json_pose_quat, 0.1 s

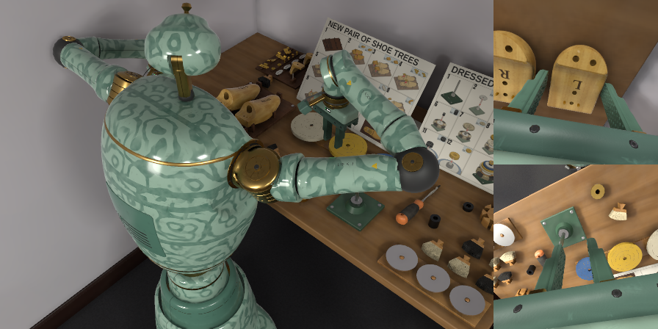R 325 -249 1118, 0 0 -100, 21 98 0, 30. L 381 510 876, 14 2 -99, 3 100 2, 70. Base. Camera -484 -761 1982, 49 51 -71, 67 -74 -6
{"right": {"position": [0.325, -0.249, 1.118], "rotation": [0.001, -0.108, -0.994, 0.002], "gripper": 0.030}, "left": {"position": [0.381, 0.510, 0.876], "rotation": [0.070, 0.017, 0.997, 0.011], "gripper": 0.070}, "base": [0.000, 0.000, 0.000]}

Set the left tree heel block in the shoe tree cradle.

{"left": {"rotation": [0.070, 0.017, 0.997, 0.013]}}
